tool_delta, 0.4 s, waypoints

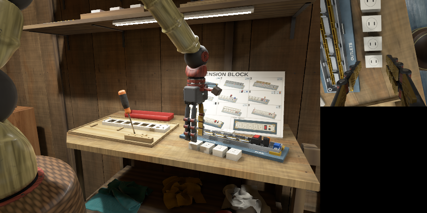R 127 270 765, 1 100 1, -62 2 -78, 60. Base. Camera 1130, 0 21 98, 100 2 0

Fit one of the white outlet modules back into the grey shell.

R499500506499501500500 B500500500
